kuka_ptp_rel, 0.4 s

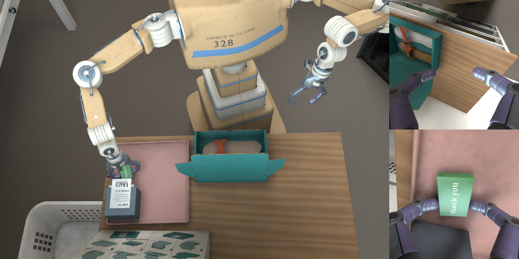R joints 100 75 -125 81 -53 5 6, 369 -577 746, 18 0 -98, -4 100 0, 44, tips 0 -31 130, 0 30 131. L joints 101 35 -76 116 -83 8 84, 389 134 955, 16 -34 -93, 3 94 -34, 58, tips 0 38 136, 0 -38 138. Torso joints 425. Base. Camera 938 -287 2155, -43 2 -90, 27 96 -11

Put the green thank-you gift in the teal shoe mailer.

R: GRIP(25.9)
R: SET_thumb({thumb_x 0.0, thumb_y 6.4, thumb_z 0.4})
R: SET_index({index_x 0.0, index_y -11.1, index_z -4.7})
L: GRIP(58.2)
